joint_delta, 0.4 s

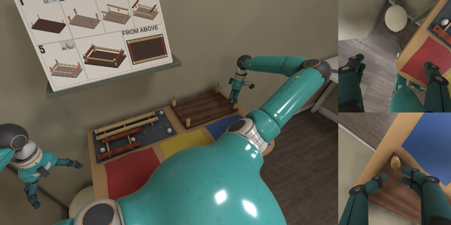R joints 73 123 -67 100 -65 69 56, 374 -568 77, 1 2 -100, -52 85 1, 30, tips 0 -24 146, 12 23 147, -12 23 146. L joints 104 114 -55 134 -61 94 -20, 331 330 184, 0 -1 -100, 34 -94 1, 126, tips 0 75 145, 12 -74 147, -12 -74 147. Torso joints 379. Base. Camera -74 147 719, 61 -38 -69, -55 -84 -3

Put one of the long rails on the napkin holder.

R512436575527448550539501t500500500i500501500m500500500 B500500500
